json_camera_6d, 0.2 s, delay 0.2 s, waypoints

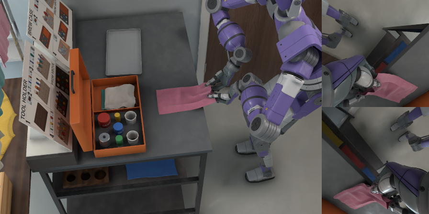R 225 -104 2153, -88 46 -7, 23 56 80, 0, tips 15 41 126, 19 53 126, 3 49 127, -12 47 122. L 234 -44 2109, -96 -3 28, -23 -53 -82, 0, tips 15 -38 126, 22 -51 126, 4 -48 126, -13 -47 121. Base. Camera 2507, -2 -58 -81
{"right": {"position": [0.225, -0.104, 2.153], "rotation": [-0.408, -0.687, 0.601, 0.229, 0.561, 0.796], "gripper": 0.000, "thumb": [0.015, 0.041, 0.126], "index": [0.019, 0.053, 0.126], "middle": [0.003, 0.049, 0.127], "ring": [-0.012, 0.047, 0.122]}, "left": {"position": [0.234, -0.044, 2.109], "rotation": [-0.173, 0.846, -0.505, -0.227, -0.533, -0.815], "gripper": 0.000, "thumb": [0.015, -0.038, 0.126], "index": [0.022, -0.051, 0.126], "middle": [0.004, -0.048, 0.126], "ring": [-0.013, -0.047, 0.121]}, "base": [0.000, 0.000, 0.000]}

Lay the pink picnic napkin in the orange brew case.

{"right": {"position": [0.204, -0.133, 2.113], "rotation": [-0.393, -0.677, 0.622, 0.306, 0.542, 0.783], "gripper": 0.000, "thumb": [0.016, 0.064, 0.117], "index": [0.019, 0.038, 0.120], "middle": [0.004, 0.042, 0.123], "ring": [-0.012, 0.048, 0.121]}, "left": {"position": [0.214, -0.074, 2.068], "rotation": [-0.164, 0.858, -0.486, -0.301, -0.513, -0.804], "gripper": 0.000, "thumb": [0.017, -0.063, 0.117], "index": [0.020, -0.040, 0.121], "middle": [0.005, -0.041, 0.122], "ring": [-0.013, -0.047, 0.121]}, "base": [0.001, 0.000, 0.000]}
